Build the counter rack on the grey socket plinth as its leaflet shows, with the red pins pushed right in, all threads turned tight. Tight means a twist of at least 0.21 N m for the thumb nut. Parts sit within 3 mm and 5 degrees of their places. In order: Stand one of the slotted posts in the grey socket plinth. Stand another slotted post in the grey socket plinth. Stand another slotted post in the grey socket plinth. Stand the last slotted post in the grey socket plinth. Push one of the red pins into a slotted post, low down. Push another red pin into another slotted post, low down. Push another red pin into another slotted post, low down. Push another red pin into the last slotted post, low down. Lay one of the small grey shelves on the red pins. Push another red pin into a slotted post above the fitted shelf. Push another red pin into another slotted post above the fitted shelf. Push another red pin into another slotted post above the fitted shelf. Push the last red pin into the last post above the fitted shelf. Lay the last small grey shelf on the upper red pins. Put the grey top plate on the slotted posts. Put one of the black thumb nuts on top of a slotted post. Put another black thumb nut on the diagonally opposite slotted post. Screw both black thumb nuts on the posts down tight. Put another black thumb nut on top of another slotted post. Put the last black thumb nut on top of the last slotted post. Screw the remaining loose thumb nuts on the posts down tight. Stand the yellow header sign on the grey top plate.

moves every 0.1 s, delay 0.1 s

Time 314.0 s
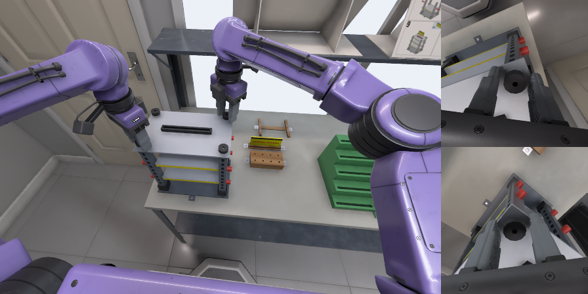C551 R500596354499600500576500435040e562550297 L440596327500600500415500552039e375552276 E506552

R501500500500440500500e500519506 L500500500500440499500
R501500500500462500500 L500499500500462500500
L500500499
hold
hold
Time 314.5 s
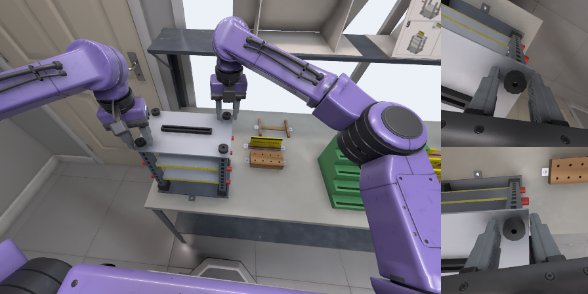C551 R501595354499600499600501503040e562557299 L440596327500600500402500481039e375548275 E506552

hold
R500500500500500500460 L500500500501500500461
hold
hold
hold
